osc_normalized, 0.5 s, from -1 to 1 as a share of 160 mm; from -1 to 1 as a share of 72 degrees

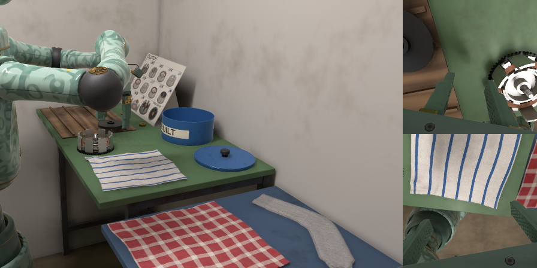R 406 -176 187, 0 0 -100, 43 -90 0, 110. L 455 177 92, 0 -1 -100, -32 -95 1, 44. Base. Camera 146 -1289 537, 42 85 -32, 90 -42 7

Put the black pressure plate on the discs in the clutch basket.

[0.000, 0.000, 0.000, 0.000, 0.000, 0.000, -1.00, 0.268, 0.548, -0.125, 0.000, 0.000, 0.116, 0.20, 0.000, 0.000, 0.000]
